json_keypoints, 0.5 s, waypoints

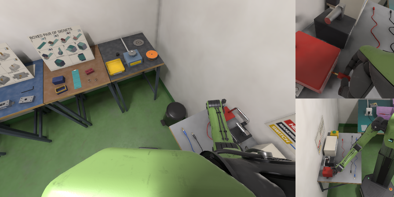R 388 -454 31, 31 -13 -94, -86 -45 -23, 1, tips 17 35 106, 19 56 108, 6 45 63, -10 43 56. Base. Camera 115 4 823, 49 2 -87, 4 -100 0
{"arm": {"points": [349.9, -438.8, 143.8, 396.7, -449.6, 33.3, 378.7, -459.1, 28.6], "thumb": [17.5, 34.6, 105.7], "index": [18.5, 56.4, 107.8], "middle": [6.2, 44.8, 62.9], "ring": [-10.1, 43.3, 56.0]}, "base": [0.0, 0.0, 0.000]}

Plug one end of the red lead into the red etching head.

{"arm": {"points": [351.1, -443.5, 144.2, 398.7, -453.7, 34.1, 381.4, -462.7, 29.3], "thumb": [18.5, 42.1, 102.4], "index": [20.7, 47.4, 103.1], "ring": [-10.0, 42.4, 56.0]}}
